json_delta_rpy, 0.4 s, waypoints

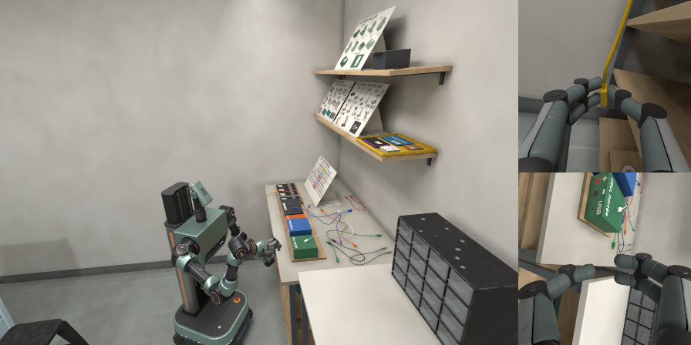R 603 -155 983, 46 73 -51, 33 40 86, 21, tips 0 -19 129, 12 19 131, -12 19 131. L 176 679 348, -39 92 -6, 90 39 18, 2, tips 0 9 145, 12 -9 147, -12 -10 147. Base. Camera 1019 -1140 1800, -41 84 -35, 91 41 -8

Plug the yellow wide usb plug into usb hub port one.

{"right": {"position": {"x": -0.7, "y": -0.1, "z": 0.4}, "rotation": {"roll": 0.1, "pitch": -0.1, "yaw": 0.0}, "thumb": {"thumb_x": 0.0, "thumb_y": 0.2, "thumb_z": 0.0}, "index": {"index_x": 0.0, "index_y": 0.0, "index_z": -0.5}, "middle": {"middle_x": 0.0, "middle_y": -0.2, "middle_z": -0.2}}, "left": {"position": {"x": -82.2, "y": -47.6, "z": 91.1}, "rotation": {"roll": 1.1, "pitch": -3.6, "yaw": -8.2}, "grip": 0.00, "thumb": {"thumb_x": 0.0, "thumb_y": -18.8, "thumb_z": -10.3}, "index": {"index_x": 0.0, "index_y": 16.3, "index_z": -7.6}, "middle": {"middle_x": 0.0, "middle_y": 15.6, "middle_z": -6.7}}}
